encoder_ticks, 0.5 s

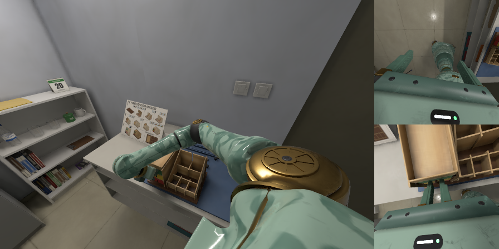R joints 72 36 -93 97 94 -127 4, 465 -270 130, 14 -51 -85, -97 -26 0, 16. L joints 139 45 -114 107 158 -111 91, 402 219 461, 0 0 -100, 0 -100 0, 110. Torso joints 425. Base. Head -51 33. Camera 95 -69 663, 52 -66 -54, -78 -62 0
2862,2458,986,3157,3117,607,2099,16,3632,2556,746,3263,3851,787,3088,110,425,0,0,2048,1463,2422

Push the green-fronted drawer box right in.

2902,2483,994,3234,3194,582,2138,16,3633,2554,747,3264,3852,788,3090,110,425,0,0,2048,1463,2422
